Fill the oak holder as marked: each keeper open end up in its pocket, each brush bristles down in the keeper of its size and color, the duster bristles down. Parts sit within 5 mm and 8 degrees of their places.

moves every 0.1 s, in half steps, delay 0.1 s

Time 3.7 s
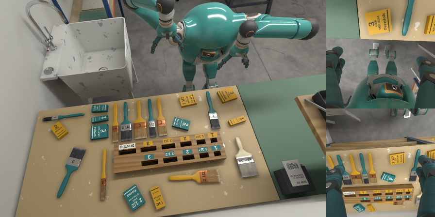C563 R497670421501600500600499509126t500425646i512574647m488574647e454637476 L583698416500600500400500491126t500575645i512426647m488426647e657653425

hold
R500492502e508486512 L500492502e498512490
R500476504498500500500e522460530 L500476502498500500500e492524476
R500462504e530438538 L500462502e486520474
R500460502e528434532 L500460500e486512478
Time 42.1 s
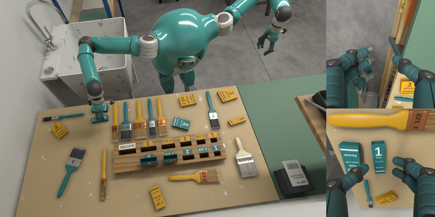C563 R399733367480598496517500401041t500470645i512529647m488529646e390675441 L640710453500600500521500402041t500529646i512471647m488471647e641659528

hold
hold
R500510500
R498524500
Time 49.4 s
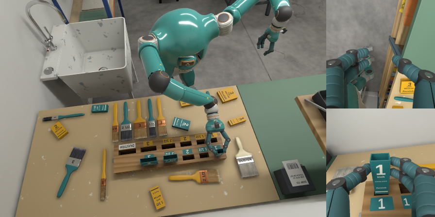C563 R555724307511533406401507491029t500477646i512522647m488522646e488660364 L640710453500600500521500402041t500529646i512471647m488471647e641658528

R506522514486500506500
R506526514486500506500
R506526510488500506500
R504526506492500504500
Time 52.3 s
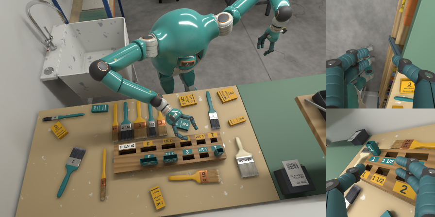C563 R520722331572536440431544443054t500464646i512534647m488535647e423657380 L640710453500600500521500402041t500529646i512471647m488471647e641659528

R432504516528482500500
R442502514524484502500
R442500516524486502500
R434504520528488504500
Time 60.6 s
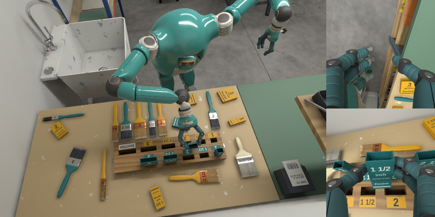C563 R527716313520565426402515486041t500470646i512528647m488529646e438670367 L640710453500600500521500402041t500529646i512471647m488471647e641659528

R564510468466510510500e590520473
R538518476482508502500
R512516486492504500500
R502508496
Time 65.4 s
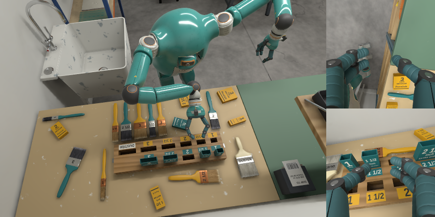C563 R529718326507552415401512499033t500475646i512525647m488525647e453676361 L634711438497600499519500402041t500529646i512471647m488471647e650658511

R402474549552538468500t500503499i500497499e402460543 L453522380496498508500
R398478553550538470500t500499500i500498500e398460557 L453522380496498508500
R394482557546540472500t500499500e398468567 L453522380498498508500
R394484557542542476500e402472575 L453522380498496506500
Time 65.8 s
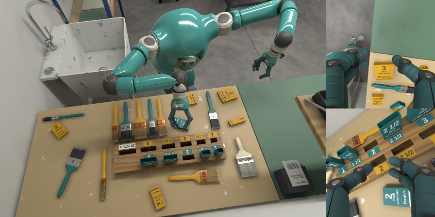C563 R508713338503578438410529532028t500477645i512522646m488522647e431668370 L624716412490600498521500402041t500529646i512471647m488471647e658664482

R394486557540542480500e410472585 L453526380496494506500e483522380
R392488561540542482500e413474597 L451528380496494508500e473520386
R392490563540542484500 L451528382496494508500
R392492563538544488500 L451532386496492508500
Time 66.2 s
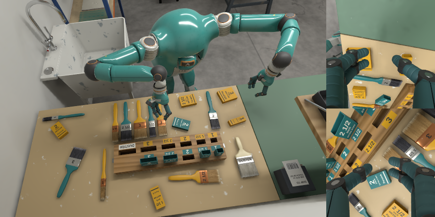C563 R485710351501593463430527566028t500476645i512522646m488522647e411662388 L614721385485599496524500403041t500529646i512471647m488471647e654670455

R392496565538548492500 L455542394498492506500
R396498565536548494500 L461548410498494504500
R402500563530544496500 L474548440
R412500559522538500500 L486546470498498500500
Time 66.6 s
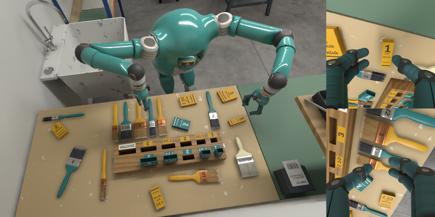C563 R465709364501599487455512589028t500476645i512522646m488522647e399659412 L604728365480598495529501404041t500529646i512471647m488471647e644676435

R432500548512524502500e482498578 L496528490
R454502534504514502500
R476502516 L502500500
hold
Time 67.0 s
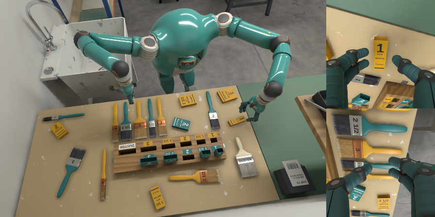C563 R447709376500600500479500598028t500476645i512522646m488522647e394657430 L601735358480598494530500405041t500529646i512471647m488471647e642680431

hold
R502500500
L500500500
L496508500
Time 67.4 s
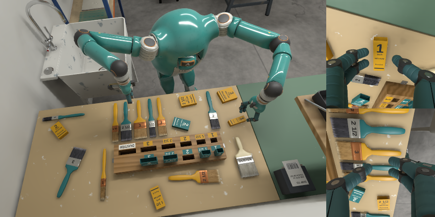C563 R446710377500600500479500598028t500476645i512522646m488522647e394657431 L602735358480598494530500405041t500529646i512471647m488471647e642680431

L490520498
L488534498
L490542498
L494540498
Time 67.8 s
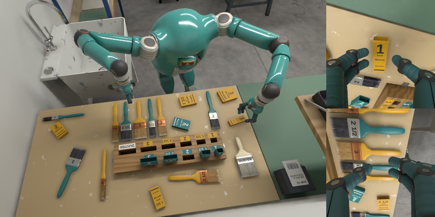C563 R446710377500600500479500598028t500476645i512522646m488522647e394657431 L600739358480598494530500405041t500529646i512471647m488471647e642682431

L498534500
L500528502
L500520500
L500510500
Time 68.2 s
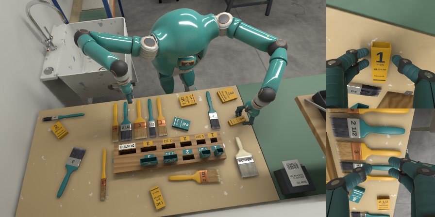C563 R446710377500600500479500598028t500476645i512522646m488522647e394657431 L599747358480598494530500405041t500529646i512471647m488471647e641685430

L500504500
hold
Lt500495500i500505500m500505500
Lt500488500i500512500m500512500
Lt500496499i500503499m500503499
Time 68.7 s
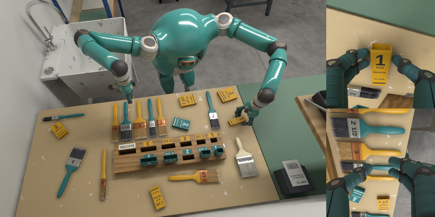C563 R446710377500600500479500598028t500476645i512522646m488522647e394657431 L599748358480598494530500405039t500528646i512472647m488472647e641686430

Lt500494498i500505499m500505499
hold
Lt500494498i500505499m500505499
Li500505499
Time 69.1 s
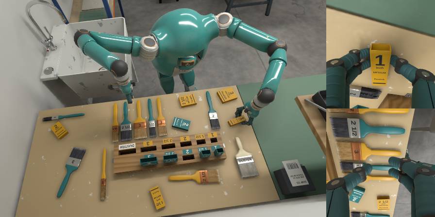C563 R446710377500600500479500598028t500476645i512522646m488522647e394657431 L599748358480598494530500405029t500523645i512476646m488477647e641686430

hold
hold
L498478496498500498500
L492454490494502498500
L474434478480512492500
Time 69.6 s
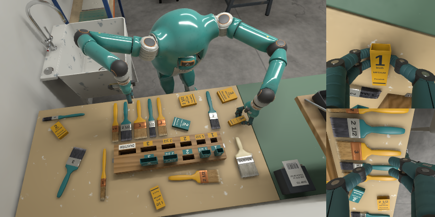C563 R446710377500600500479500598028t500476645i512522646m488522647e394657431 L599747358481598494530500405028t500523645i512477646m488477647e641685430

L458430466464524482500e492456494
L444436458454538468500
L438446456452546458500
L430454454454550450500
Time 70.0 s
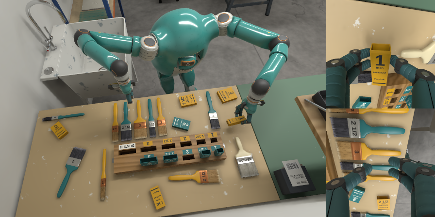C563 R446709377500600500479500598028t500476645i512522646m488522647e394657431 L593734352488597477517479404028t500523645i512477646m488477647e639677428

L428458454458550444500
L430462456462550440500
L432464458466550434500
L436470462468550432500
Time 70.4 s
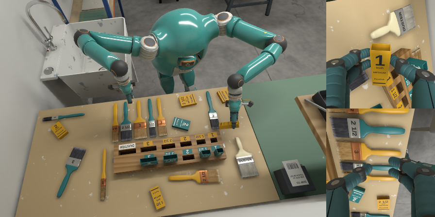C563 R446710377500600500479500598028t500476645i512522646m488522647e394657431 L576723340512581443461451422028t500523645i512477646m488477647e629671420

L440474466470550428500e434468466
L444478468470548426500
L448482470472548426500
L454490472478546430500
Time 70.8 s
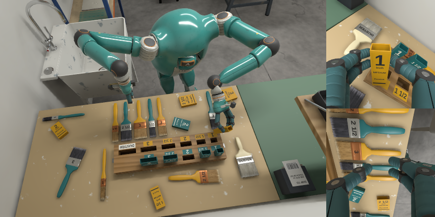C563 R446710377500600500479500598028t500476645i512522646m488522647e394657431 L565717333523559422420466451028t500523645i512477646m488477647e614665412

L462498474482540440500
L476514478488528460500
L488524482496516480500
L494520488500508492500
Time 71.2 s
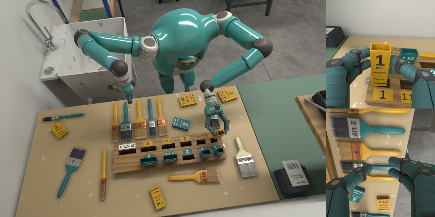C563 R446710377500600500479500598028t500476645i512522646m488522647e394657431 L555716327518533407402507484028t500523645i512477646m488477647e606664408

hold
hold
hold
L492502502500500502500
L486504504
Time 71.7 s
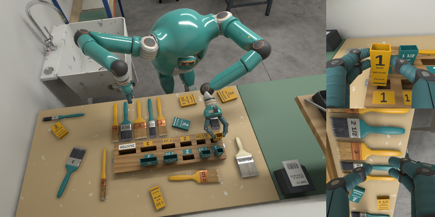C563 R446710377500600500479500598028t500476645i512522646m488522647e394657431 L554719325516532407401511487028t500523645i512477646m488477647e605665408

L490506502498500502500
L498508500
L500510500
L500512500e492498498
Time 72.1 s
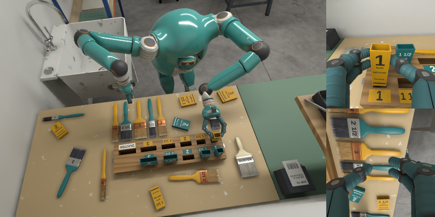C563 R446710377500600500479500598028t500476645i512522646m488522647e394657431 L552720325515532406401509487028t500523645i512477646m488477647e604666407

L500510500e492498498
L498506498e496504498
L496508496
L494504494
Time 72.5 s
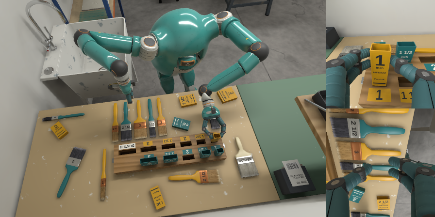C563 R446710377500600500479500598028t500476645i512522646m488522647e394657431 L552722325515532406401509487028t500523645i512477646m488477647e603667407

hold
L500506500498500502500
L504510506492500504500
L504516512488500506500e504516498
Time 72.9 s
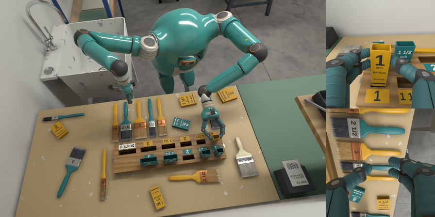C563 R446710377500600500479500598028t500476645i512522646m488522647e394657431 L552723324515531406401509487028t500523645i512477646m488477647e603668406

L504522514486500508500e470486494
L504524512484500508500e436456492
R498500500 L504524508488500506500e434458494
L502526506494500504500e448484494
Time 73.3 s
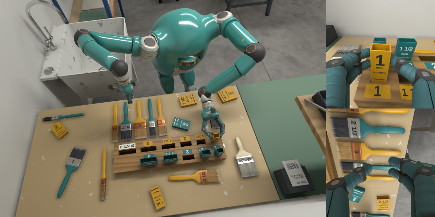C563 R446709377500600500479500598028t500476645i512522646m488522647e394657431 L553727327514522403401503487028t500523645i512477646m488477647e597665405

L502518502e466494496
L500516500
L500508500
hold
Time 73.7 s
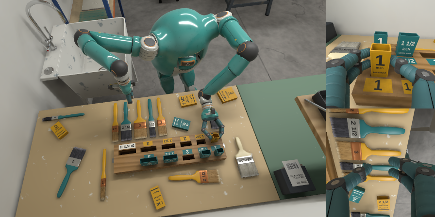C563 R446710377500600500479500598028t500476645i512522646m488522647e394657431 L553731328513519403401500487028t500523645i512477646m488477647e589663404

hold
L500502500t500498500i500502500m500503500
Lt500499500i500501500m500500501
L500500502t500501500i500499500m500498500
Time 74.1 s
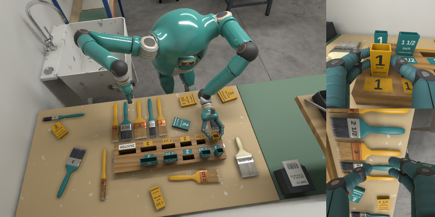C563 R446710377500600500479500598028t500476645i512522646m488522647e394657431 L553732328513520403401500486029t500523645i512477646m488477647e589663404

L500494504t500503500i500497500m500497500
L498486510
L496476520
L496462532t500501500
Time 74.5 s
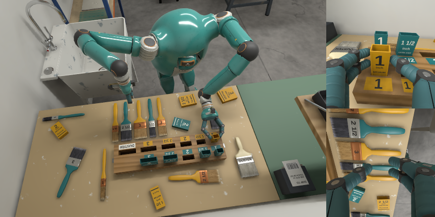C563 R446710377500600500479500598028t500476645i512522646m488522647e394657431 L553731328513520403401501486033t500525645i512475647m488475647e590662405

L494454542500498500500t500504500i500497500m500497500e500456514
Re500502500 L486464540504496502500t500512500i500489500m500488499e492460512
L478480532510490510500t500515500i500485500m500485499
L466494522524480526500
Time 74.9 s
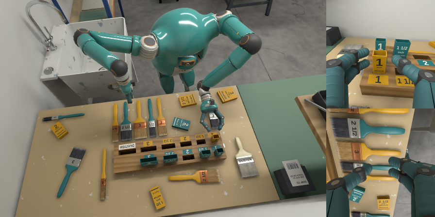C563 R446709377500600500479500598028t500476645i512522646m488522647e394657431 L551722337514521403401500485043t500531646i512470647m488470647e590654407

L454490514536472542500m500494500
L450500512542468556500
L450504512544464562500i500499500e510508498
L450506512546460564500e504512496
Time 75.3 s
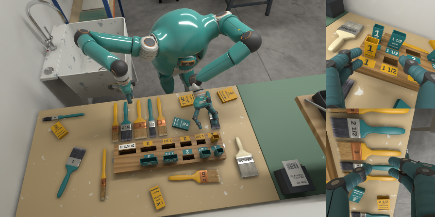C563 R446710377500600500479500598028t500476645i512522646m488522647e394657431 L542722341521548415409478465065t500542646i512459647m488459647e590652408

L448508512546460564500
L450514514548462560500
L452514516552464560500
L458516518558466556500
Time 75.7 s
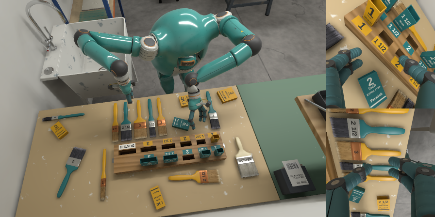C563 R446710377500600500479500598028t500476645i512522646m488522647e394657431 L531724345512582444440461430066t500542646i512459647m488459647e591657406

L462518520564470550500
L468520520564480538500
L474524516558490524500
L482532512540498514500
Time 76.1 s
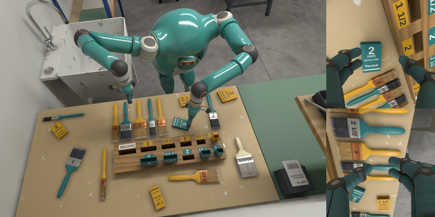C563 R446710377500600500479500598028t500476645i512522646m488522647e394657431 L523728349489598481468479408066t500542646i512459647m488459647e590669403

L490536508520504506500
L500522504
L500508502
hold
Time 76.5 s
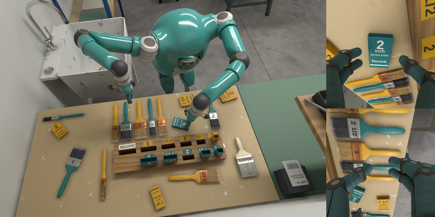C563 R446710377500600500479500598028t500476645i512522646m488522647e394657431 L519734352480598506470500405066t500542646i512459647m488459647e584677402

hold
L502500500500502500500
hold
L500506500
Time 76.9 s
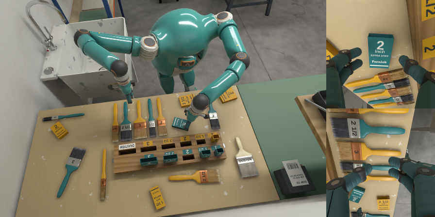C563 R446710377500600500479500598028t500476645i512522646m488522647e394657431 L519734352480598506469500405066t500542646i512459647m488459647e584677402

L498516500
L496528500
L496540500
L498544502
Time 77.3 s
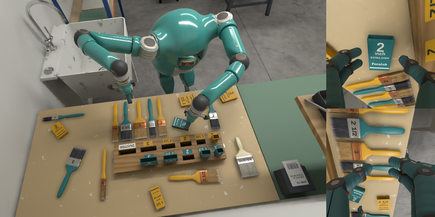C563 R446710377500600500479500598028t500476645i512522646m488522647e394657431 L519738352480598506469500405066t500542646i512459647m488459647e584678401

L500540502500502500500
L500532500
L500526500
L500516500
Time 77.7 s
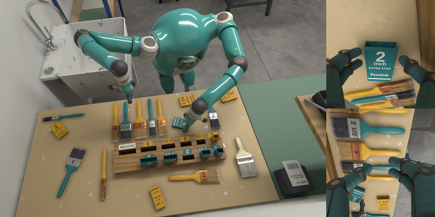C563 R446710377500600500479500598028t500476645i512522646m488522647e394657431 L519746353480598507468500405066t500542646i512459647m488459647e584683401

hold
hold
Lt500496500i500504500m500504500
Lt500489500i500512500m500512500
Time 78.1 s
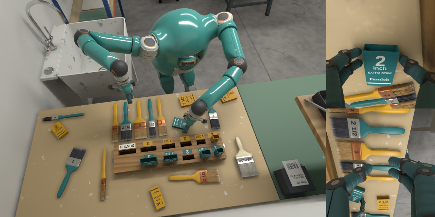C563 R446710377500600500479500598028t500476645i512522646m488522647e394657431 L519748353480598507468500405066t500542646i512459647m488459647e584684401

L500500500t500497500i500502500m500502500
Lt500498500i500502500m500502500
Lt500497499i500502499m500502499
Lt500493499i500505499m500506499
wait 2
Li500505500
hold
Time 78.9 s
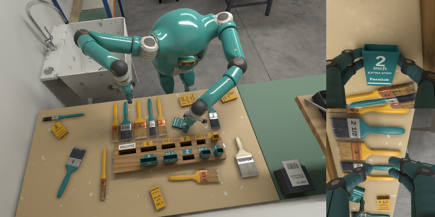C563 R446710377500600500479500598028t500476645i512522646m488522647e394657431 L519748353480598507468500405054t500536645i512465647m488465646e584684401

hold
L500476500500498500500
L500448500496494498500
L500422494478494494500
L500412486456498486500
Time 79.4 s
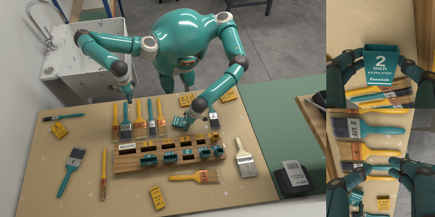C563 R446710377500600500479500598028t500476645i512522646m488522647e394657431 L519741352481598503471497404054t500536645i512465647m488465646e584681401

L500416468438510472500
L498430452432522458500
L496442434434528446500
L498450422442532440500
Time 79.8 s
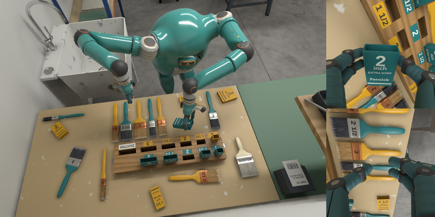C563 R446710377500600500479500598028t500476645i512522646m488522647e394657431 L519726345498594465460467415053t500536645i512465647m488465646e584663404

L498460416450536434500
L498468414452538430500
L498476414456542426500
L498482416460544426500
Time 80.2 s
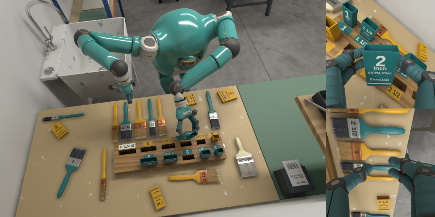C563 R446710377500600500479500598028t500476645i512522646m488522647e394657431 L519715324524561425419469449053t500536645i512465647m488465646e568658406

L498494418470548434500
L498506424480546444500e484524496
L500522442490534466500
L500532462498520486500
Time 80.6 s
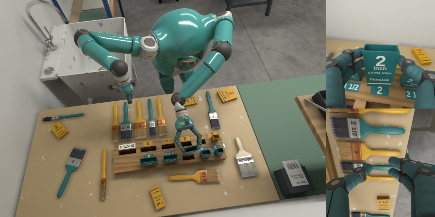C563 R446710377500600500479500598028t500476645i512522646m488522647e394657431 L518713308519535408402501480053t500536645i512465647m488465646e560663406

L502524480500510498500
hold
hold
hold
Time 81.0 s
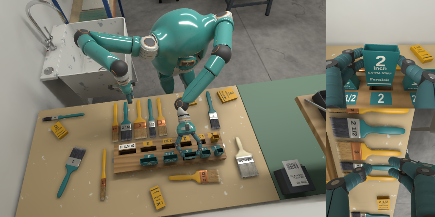C563 R446710377500600500479500598028t500476645i512522646m488522647e394657431 L518717303512532406401506490053t500536645i512465647m488465646e560667405

L498510502
L496520504
L496520504
L498516502
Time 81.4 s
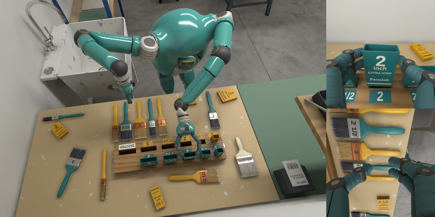C563 R446710377500600500479500598028t500476645i512522646m488522647e394657431 L518720304512533406401506490053t500536645i512465647m488465646e560668405

L500512500
L500508498
L496504496
L494504494
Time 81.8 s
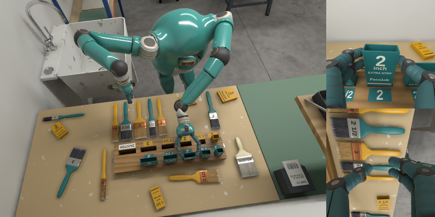C563 R446710377500600500479500598028t500476645i512522646m488522647e394657431 L518722303512532406401506490053t500536645i512465647m488465646e559670405

L496504496498500500500
L500506502496500500500
L502510506492500502500
L504514510488500504500
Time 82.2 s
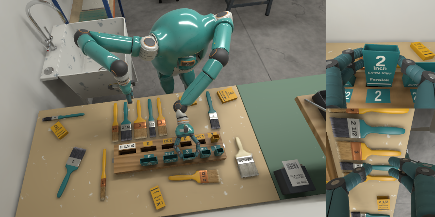C563 R446710377500600500479500598028t500476645i512522646m488522647e394657431 L517723303512531405401506490053t500536645i512465647m488465646e558672405

L504520514486500504500
L504524514486500504500
L502528510490500504500
L502528506494500502500
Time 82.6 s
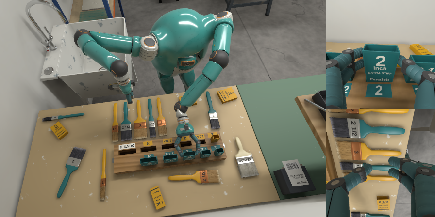C563 R446710377500600500479500598028t500476645i512522646m488522647e394657431 L518728306511522403401501489053t500536645i512465647m488465646e559674404

L500522502496500500500
L500514500
L500508500
hold
